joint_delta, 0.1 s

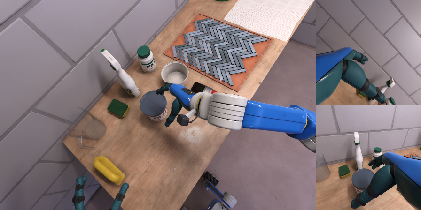R joints 31 51 -14 117 -142 77 -93, 630 -223 218, 36 53 -77, 83 -56 0, 96, tips 15 -12 123, 22 106 124, 4 106 125. L joints 17 16 -22 132 -10 -55 117, 575 40 302, 62 -79 -1, -79 -62 0, 96, tips 15 12 123, 21 -106 124, 4 -106 125. Torso joints 662. Camera 455 -131 690, 37 -16 -91, -71 -68 -17

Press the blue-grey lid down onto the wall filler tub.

done
